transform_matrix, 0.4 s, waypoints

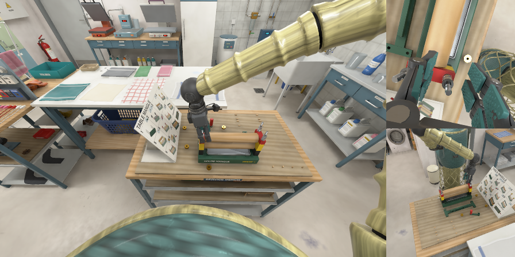R 563 36 214, 5 -23 -97, -99 -16 -1, 51. Base. Camera 130 14 685, 69 12 -71, 18 -98 0
matrix: 0.152 -0.987 0.047 0.563 -0.959 -0.158 -0.233 0.036 0.238 -0.009 -0.971 0.214; gripper: 0.051
base: 0.000 0.000 0.000

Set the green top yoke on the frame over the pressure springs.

matrix: 0.149 -0.988 0.040 0.563 -0.958 -0.154 -0.240 0.037 0.244 -0.002 -0.970 0.225; gripper: 0.056
